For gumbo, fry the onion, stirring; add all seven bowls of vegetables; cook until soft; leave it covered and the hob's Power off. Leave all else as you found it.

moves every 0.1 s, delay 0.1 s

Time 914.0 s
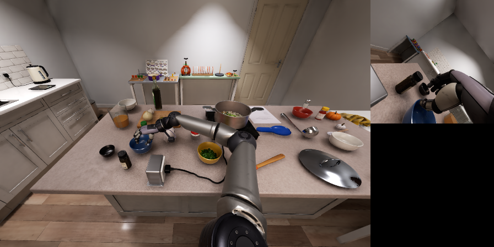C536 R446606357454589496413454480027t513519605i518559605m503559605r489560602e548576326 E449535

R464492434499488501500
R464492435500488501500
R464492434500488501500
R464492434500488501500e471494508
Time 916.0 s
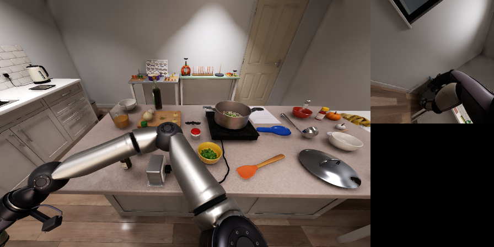C536 R391595256463587468443451434027t513519605i518559605m503559605r489560602e485564320 E449535

R481496463500494500500
R489497478
hold
hold
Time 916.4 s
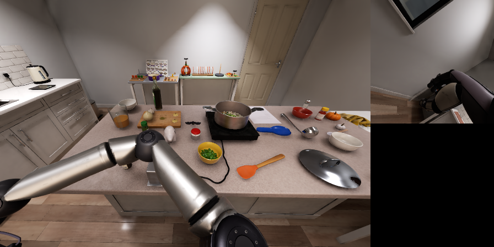C536 R384594243465587465449451429027t513519605i518559605m503559605r489560602e474564312 E449535

R500499498
hold
hold
B499497496
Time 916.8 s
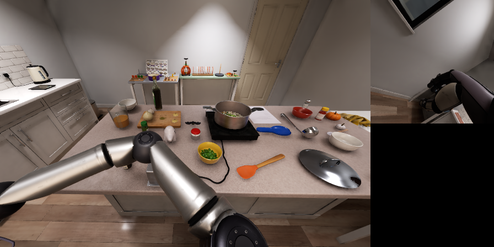C536 R383593242465587465449451429027t513519605i518559605m503559605r489560602e473564311 E449535

B495489485
B490478470
B484467455
B479457442
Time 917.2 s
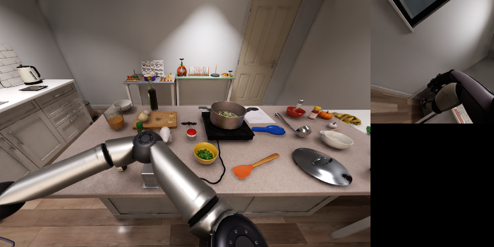C536 R384594243466587465449452429027t513519605i518559605m503559605r489560602e475564312 E449535

B475451433
B473448428
B473448428
B474450431
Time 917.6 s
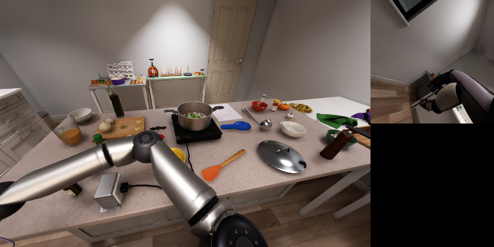C536 R384593242465587465449451429027t513519605i518559605m503559605r489560602e474564311 E449535

B477455438
B482463449
R498500497500500500500 B487474463
B493485479
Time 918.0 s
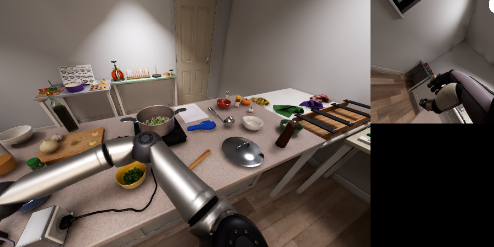C536 R383593242465587465449451429027t513519605i518559605m503559605r489560602e472564310 E449535

B498493490
B501489487
B501477472
B500463455
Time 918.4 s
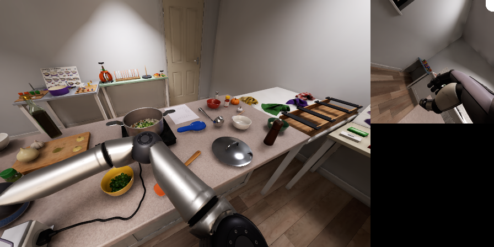C536 R383593242465587465449451429027t513519605i518559605m503559605r489560602e474564312 E449535

B499452442
B499444433
B499440428
B499440427
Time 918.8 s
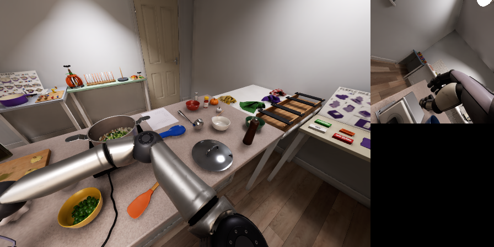C536 R384593243465587465449451429027t513519605i518559605m503559605r489560602e474564311 E449535

B498443431
B499449438
B499458449
B500470462
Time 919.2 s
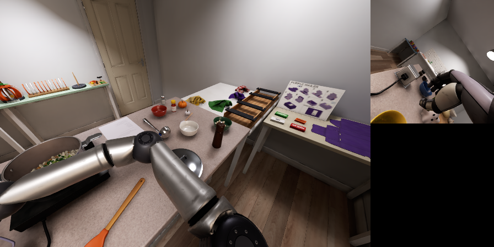C536 R383593242465587464449451429027t513519605i518559605m503559605r489560602e473564310 E449535

B500483478
hold
hold
hold
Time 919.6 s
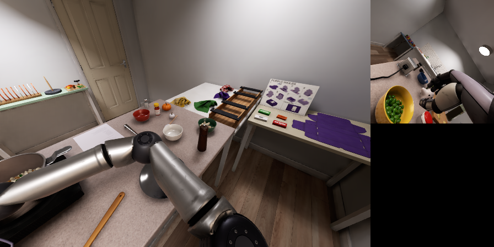C536 R383593242465587464449451429027t513519605i518559605m503559605r489560602e472564310 E449535

hold
hold
hold
hold
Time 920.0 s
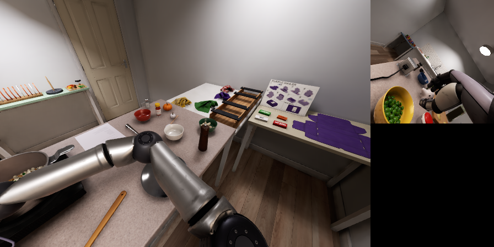C536 R383593242465587465449451429027t513519605i518559605m503559605r489560602e473564311 E449535

hold
E505500
E524500
E553500
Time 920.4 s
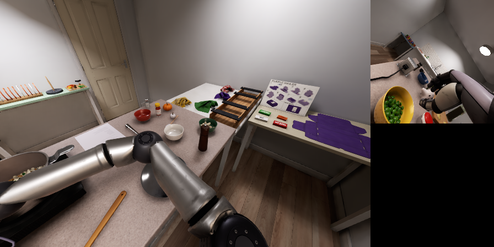C536 R383593243465587465449451429027t513519605i518559605m503559605r489560602e474564311 E449535

E586500
E616500
E639500
E653500
